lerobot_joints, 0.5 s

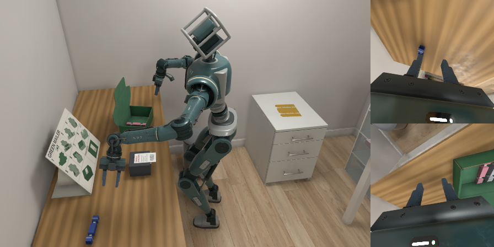R joints 51 51 -52 130 62 -102 62, 393 -197 150, 24 2 -97, -5 100 1, 47. L joints 98 86 -110 82 66 -72 107, 404 667 135, 9 43 -90, -96 -20 -20, 47. Torso joints 388. Base. Camera -89 1559 1119, 13 -81 -56, -99 -16 -1
{"right_j1.pos": 50.9, "right_j2.pos": 50.9, "right_j3.pos": -52.5, "right_j4.pos": 129.6, "right_j5.pos": 61.7, "right_j6.pos": -102.0, "right_j7.pos": 62.0, "right_grip.pos": 43, "left_j1.pos": 97.9, "left_j2.pos": 85.6, "left_j3.pos": -109.8, "left_j4.pos": 82.0, "left_j5.pos": 65.7, "left_j6.pos": -72.3, "left_j7.pos": 107.0, "left_grip.pos": 43, "t1.pos": 387.9, "forward.pos": 0.0, "left.pos": 0.0, "turn_left.pos": 0.0}

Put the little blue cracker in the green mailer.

{"right_j1.pos": 50.9, "right_j2.pos": 50.9, "right_j3.pos": -52.5, "right_j4.pos": 129.6, "right_j5.pos": 61.7, "right_j6.pos": -102.0, "right_j7.pos": 62.0, "right_grip.pos": 43, "left_j1.pos": 96.5, "left_j2.pos": 84.1, "left_j3.pos": -109.1, "left_j4.pos": 74.4, "left_j5.pos": 67.2, "left_j6.pos": -70.8, "left_j7.pos": 106.9, "left_grip.pos": 43, "t1.pos": 387.9, "forward.pos": -0.1, "left.pos": 0.0, "turn_left.pos": 0.0}
